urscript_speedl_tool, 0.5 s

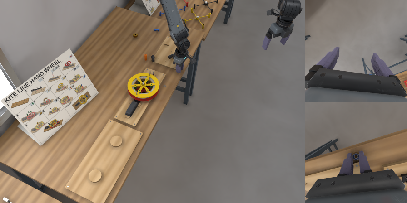R 157 1282 1172, 0 100 0, -54 0 -84, 21. L 595 979 1062, 0 100 0, 94 0 34, 94. Base. Camera 2097, 0 81 59, 100 0 0

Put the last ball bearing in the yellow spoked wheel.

speedl(in_tool([-0.018, 0.044, -0.065, 0.00, 0.00, -0.01]), a=5) # right
rq_move(255) # right
speedl(in_tool([0.000, 0.000, 0.000, 0.00, 0.00, 0.00]), a=5) # left
rq_move(0) # left
set_base([0.000, 0.000, 0.000])
